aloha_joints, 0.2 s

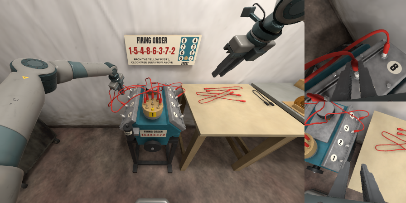R joints 134 59 -105 117 100 -80 47, 578 -300 367, 46 10 -88, 20 -98 0, 25. L joints 100 26 -122 62 102 -52 104, 856 247 67, 36 -6 -93, 87 -35 35, 14. Torso joints 658. Base. Head 0 40. Camera 141 -1 573, 76 0 -65, 0 -100 0
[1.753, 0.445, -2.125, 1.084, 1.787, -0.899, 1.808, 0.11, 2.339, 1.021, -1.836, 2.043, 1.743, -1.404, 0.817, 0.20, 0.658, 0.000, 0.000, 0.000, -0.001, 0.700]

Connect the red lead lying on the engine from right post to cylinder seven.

[1.750, 0.443, -2.127, 1.086, 1.784, -0.896, 1.812, 0.00, 2.339, 1.021, -1.836, 2.044, 1.743, -1.404, 0.818, 0.20, 0.658, 0.000, 0.000, 0.000, 0.000, 0.699]
